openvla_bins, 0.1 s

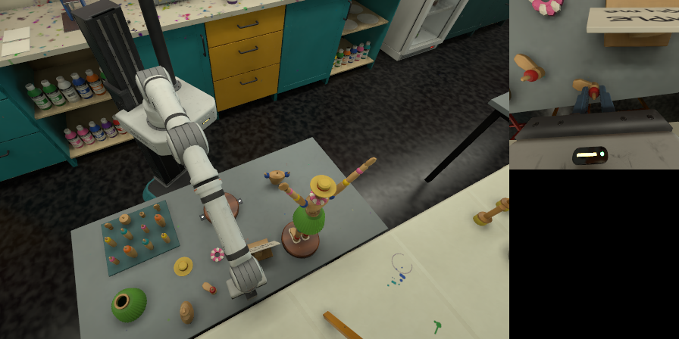R -25 388 840, -1 56 83, 92 -32 23, 20. Base. Camera 1662, 1 -57 -82

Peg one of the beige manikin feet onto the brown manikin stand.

116 118 124 128 136 139 0 128 128 128
